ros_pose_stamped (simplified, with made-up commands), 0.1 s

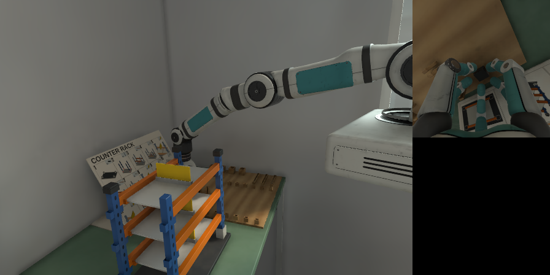R 771 68 856, -1 0 -100, 93 37 -1, 38, tips 0 -27 146, 27 -8 147, 16 22 146, -15 21 146, -26 -9 146. Base. Camera -13 699 1368, 69 -67 -26, -71 -71 -5
pose: {position: {x: 0.7715, y: 0.0682, z: 0.8561}, orientation: {x: -0.563, y: -0.827, z: 0.003, w: 0.002}}
gripper: {position: 0.0381}
thumb: {thumb_x: 0.0000, thumb_y: -0.0272, thumb_z: 0.1463}
index: {index_x: 0.0267, index_y: -0.0083, index_z: 0.1469}
middle: {middle_x: 0.0162, middle_y: 0.0224, middle_z: 0.1463}
ring: {ring_x: -0.0154, ring_y: 0.0214, ring_z: 0.1461}
little: {little_x: -0.0264, little_y: -0.0086, little_z: 0.1461}
base: {forward: 0.0000, left: 0.0000, turn_left: 0.000}

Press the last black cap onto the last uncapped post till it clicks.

pose: {position: {x: 0.7714, y: 0.0685, z: 0.8435}, orientation: {x: -0.563, y: -0.827, z: -0.002, w: 0.000}}
gripper: {position: 0.0377}
thumb: {thumb_x: 0.0000, thumb_y: -0.0270, thumb_z: 0.1463}
index: {index_x: 0.0266, index_y: -0.0083, index_z: 0.1469}
middle: {middle_x: 0.0157, middle_y: 0.0217, middle_z: 0.1464}
ring: {ring_x: -0.0157, ring_y: 0.0216, ring_z: 0.1462}
little: {little_x: -0.0265, little_y: -0.0087, little_z: 0.1462}
